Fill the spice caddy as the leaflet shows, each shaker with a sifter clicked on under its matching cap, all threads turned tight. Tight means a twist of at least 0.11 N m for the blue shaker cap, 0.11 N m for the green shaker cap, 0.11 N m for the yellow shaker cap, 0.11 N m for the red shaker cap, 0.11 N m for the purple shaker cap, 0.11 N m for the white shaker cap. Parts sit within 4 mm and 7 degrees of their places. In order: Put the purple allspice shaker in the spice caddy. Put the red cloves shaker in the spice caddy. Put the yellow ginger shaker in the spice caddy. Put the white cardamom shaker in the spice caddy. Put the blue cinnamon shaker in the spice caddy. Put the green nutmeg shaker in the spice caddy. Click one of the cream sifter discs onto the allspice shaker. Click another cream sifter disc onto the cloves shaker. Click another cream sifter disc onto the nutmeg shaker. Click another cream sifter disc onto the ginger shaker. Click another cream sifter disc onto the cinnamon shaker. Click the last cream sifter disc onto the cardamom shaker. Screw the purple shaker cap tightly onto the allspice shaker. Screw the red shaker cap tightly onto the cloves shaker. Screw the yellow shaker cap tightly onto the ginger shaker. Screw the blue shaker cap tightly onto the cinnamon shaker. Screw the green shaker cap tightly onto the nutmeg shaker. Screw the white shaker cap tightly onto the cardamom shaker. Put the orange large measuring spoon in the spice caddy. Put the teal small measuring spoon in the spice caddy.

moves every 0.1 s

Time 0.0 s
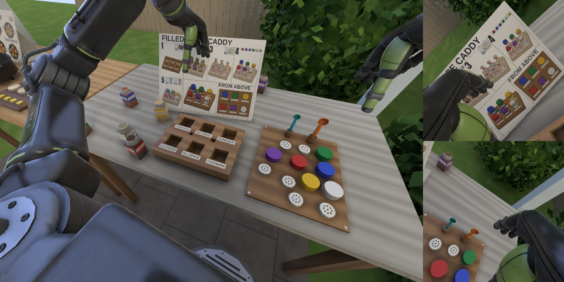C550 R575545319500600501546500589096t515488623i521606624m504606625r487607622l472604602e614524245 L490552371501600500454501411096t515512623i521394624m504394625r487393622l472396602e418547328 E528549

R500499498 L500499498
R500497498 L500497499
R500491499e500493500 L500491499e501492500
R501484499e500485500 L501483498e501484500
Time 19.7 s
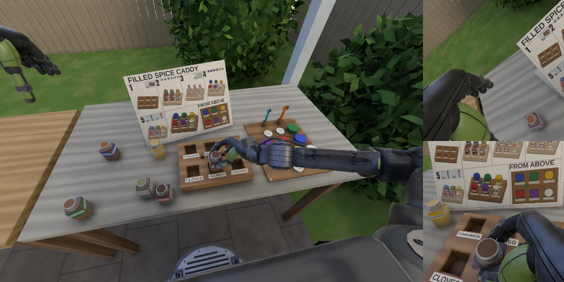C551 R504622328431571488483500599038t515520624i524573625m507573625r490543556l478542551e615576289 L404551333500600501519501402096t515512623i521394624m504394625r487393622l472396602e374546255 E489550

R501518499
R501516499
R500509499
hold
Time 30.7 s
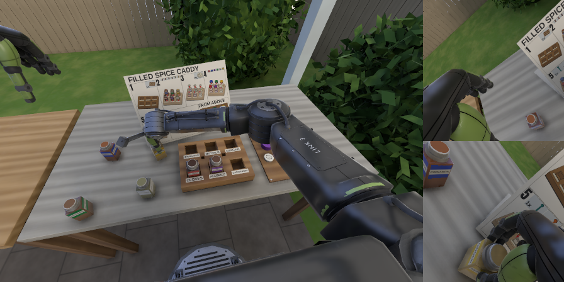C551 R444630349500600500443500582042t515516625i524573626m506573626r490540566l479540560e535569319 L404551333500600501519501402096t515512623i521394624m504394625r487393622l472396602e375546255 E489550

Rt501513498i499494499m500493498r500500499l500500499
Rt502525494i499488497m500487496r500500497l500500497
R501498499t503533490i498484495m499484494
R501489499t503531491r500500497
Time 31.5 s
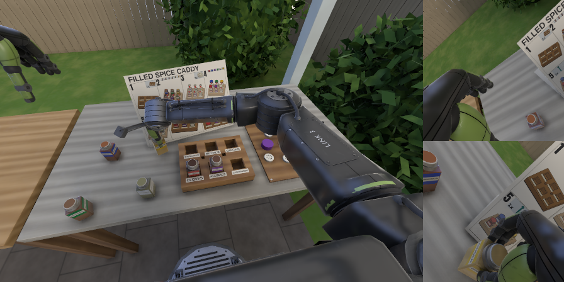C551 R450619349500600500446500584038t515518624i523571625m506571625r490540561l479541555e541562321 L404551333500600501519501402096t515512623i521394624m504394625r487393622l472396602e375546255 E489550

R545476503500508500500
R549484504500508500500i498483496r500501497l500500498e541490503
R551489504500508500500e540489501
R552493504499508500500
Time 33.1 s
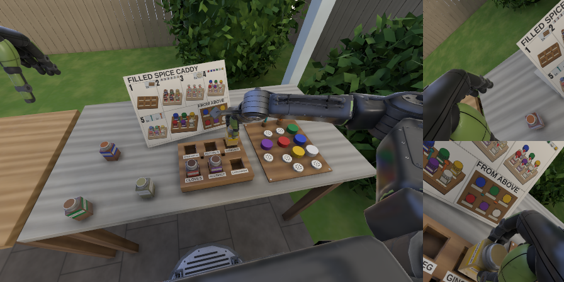C551 R520615356499600500481500598038t515518624i523571626m506571625r490543556l478541551e598558309 L404551333500600501519501402096t515512623i521394624m504394625r487393622l472396602e374546255 E489550

hold
hold
hold
R500502501
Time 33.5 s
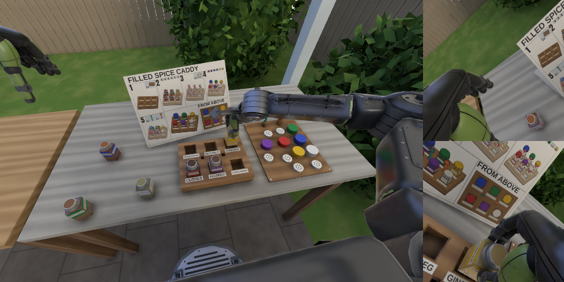C551 R520615357500600500481500598038t515518624i523571626m506571625r490543556l478541551e598558309 L404551333500600501519501402096t515512623i521394624m504394625r487393622l472396602e374546255 E489550

R500506502499499500500
R501510501
R501511500500499500500
R501513499t501532490
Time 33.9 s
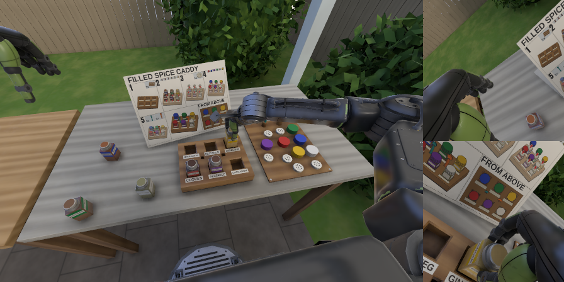C551 R520620357500600499480501598038t515518624i523571626m506571625r490543556l478541551e598560309 L404551333500600501519501402096t515512623i521394624m504394625r487393622l472396602e374546255 E489550

R500515498
R500515498
R501513499
R501507499
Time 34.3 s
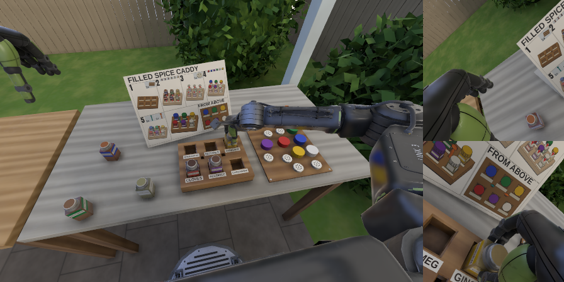C551 R520626357500600499480501598038t514518624i523571626m506571625r490543556l478541551e597563309 L404551333500600501519501402096t515512623i521394624m504394625r487393622l472396602e374546255 E489550

hold
hold
hold
Rt501517497i500491498m500492498
Rt499500500i500499500m500499500
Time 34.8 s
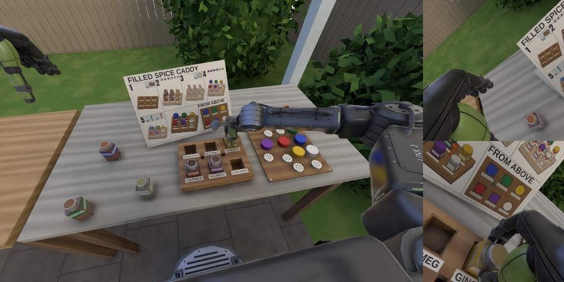C551 R520627357500600500480500598039t514518624i523571626m506571625r490543556l478541551e597564309 L404551333500600501519501402096t515512623i521394624m504394625r487393622l472396602e374546255 E489550

R501497499t500498500i500502500m500502500
Rt500496500i499504500m500504500
R500494499t501492500i500511500m500510500r500499502l500499501
R500490499t501488500i500514500m500514500r500497503l501497503
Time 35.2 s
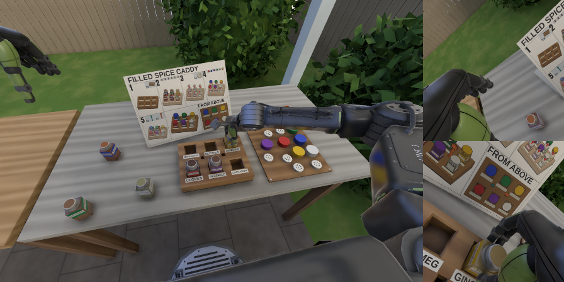C551 R520626357500600500480500598048t514513625i523576626m506576625r490543556l478541551e597563309 L404551333500600501519501402096t515512623i521394624m504394625r487393622l472396602e374546255 E489550

R501484499t501493500i501511500m500511500r500498506l501498505
R499479498500499500500m500505500r500499504e501487501
R488480491500494500500t500501500i500501500r500500503
R476484483500489500500r500500502l500501503
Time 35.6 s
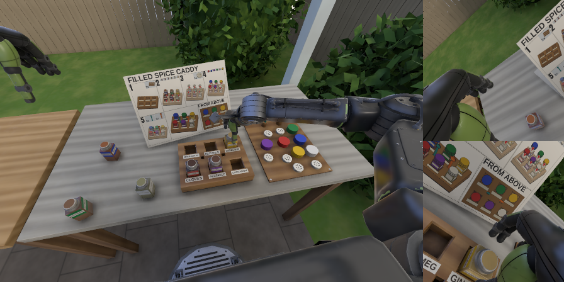C551 R517618356500600500476500597066t515506625i524587626m506586626r490541561l479539556e597559310 L404551333500600501519501402096t515512623i521394624m504394625r487393622l472396602e374546255 E489550

R465489477500483500500t500501500r500500502
R458493473500477500500r500500502l500500503
R456496471500474500500r500500502e478497512
R457497470500474501500r500500502
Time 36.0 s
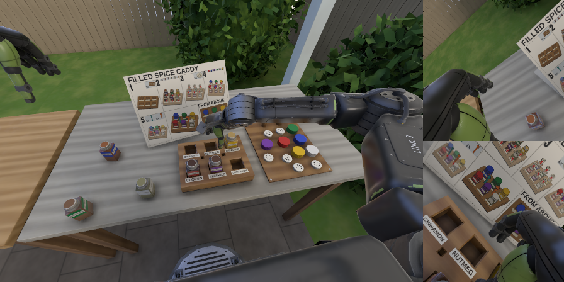C551 R501615345500600500448500585065t515507625i523587626m506586626r490541564l478539559e590558314 L404551333500600501519501402096t515512623i521394624m504394625r487393622l472396602e374546255 E489550

R457498470500475501500r500500502
R457499470500475501500
R457499471500475500500
R457500471500474500500e465497511
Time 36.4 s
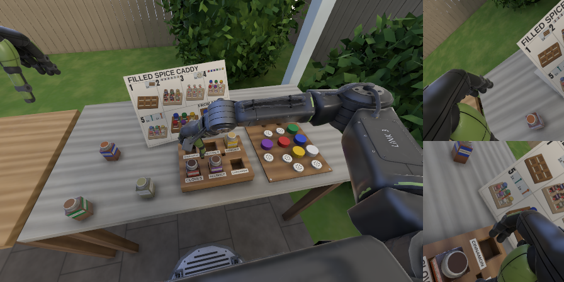C551 R482615332500600500420500560065t515507625i523587626m506586626r490540566l478539559e578559319 L404551333500600501519501402096t515512623i521394624m504394625r487393622l472396602e374546255 E489550

R457500471500474501500e464498509
R457501471500475501500e463500508
R457500471500475501500e460501506 Le500500500
R458503470499475500500e460503504
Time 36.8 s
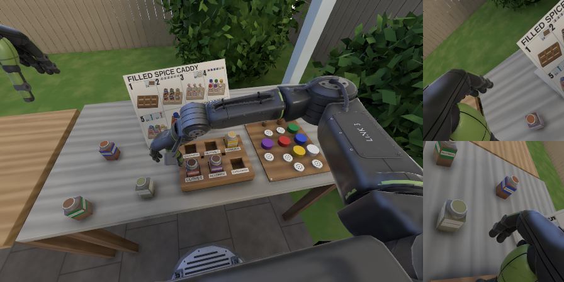C551 R463615320501600500403501525065t515507625i523587626m506586626r490541566l478539559e562557323 L404551333500600500519500402096t515512623i521394624m504394625r487393622l472396602e375546255 E489550

R458500472500475501500
R461505473500476501500
R468503478500482501500
R478503484500488501500
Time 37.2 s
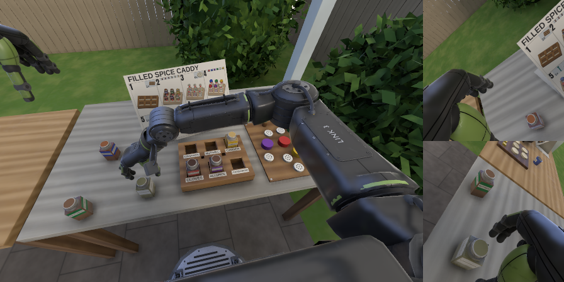C551 R446617309500600500400500492065t515507624i523587626m506586626r490541566l478539559e545560322 L404551333500600501519501402096t515512623i521394624m504394625r487393622l472396602e375546255 E489550

R489502491500494501500
hold
hold
hold
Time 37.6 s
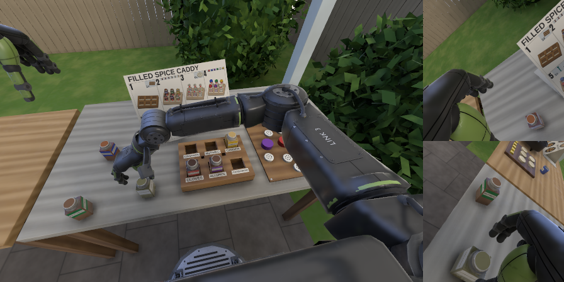C551 R443618307500600499401500487065t515507625i523587626m506586626r490541566l478539559e541561322 L404551333500600501519501402096t515512623i521394624m504394625r487393622l472396602e375546255 E489550

hold
hold
R502507499501499500500t500505500i500497500m500495500
R502515499
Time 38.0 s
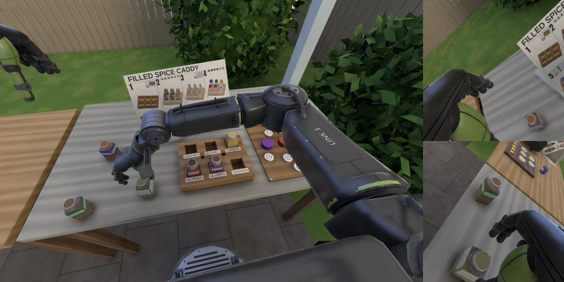C551 R443619307500600500401500486063t515508625i523586626m506585626r490541566l478539559e541562322 L404551333500600501519501402096t515512623i521394624m504394625r487393622l472396602e375546255 E489550

R502519498i500497500m500495500e496510498
R502519499500499500500t500504500i500496500m500495500e497508498
R502518499t500504500m500495500
R501515499500500500500t500504500i500496500m500495500
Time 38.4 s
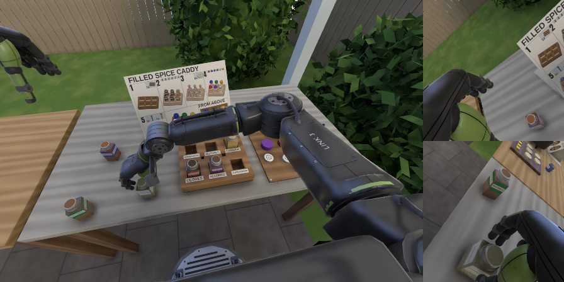C551 R443628307500600500401500485052t515513625i523581626m506579626r490541566l478539559e541567321 L404552333500600501519501402096t515512623i521394624m504394625r487393622l472396602e375546255 E489550

R501508499t500504500i500495500m500494500
Rt500504500i500495500m500495500
Rt500504500i500495500m500494500
Rt500504500i500494500m500500499
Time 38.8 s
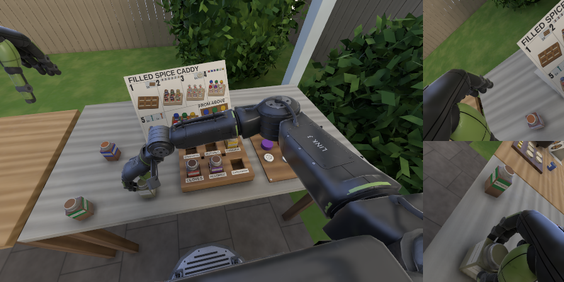C551 R443631307500600500401500485043t515517625i523576626m506573626r490541566l478539559e541568321 L404552333500600501519501402096t515512623i521394624m504394625r487393622l472396602e375546255 E489550

Rt500499500i500494500
R501497500i500494500
R501489500t501512498i500494499m500492499r500500499
R503478500t502526494i499490497m500487497r500500497l501500497
